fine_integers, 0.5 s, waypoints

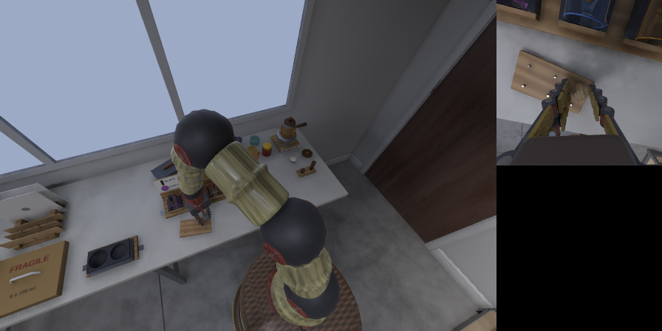R 473 202 884, 0 0 -100, 22 -97 0, 33. Base. Camera 46 165 1807, 55 -25 -80, -41 -91 0
47329,20228,88391,-31211,-3542,62,3266,0,0,0

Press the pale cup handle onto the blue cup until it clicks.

47345,20135,88399,-31209,-3545,59,867,3,5,0
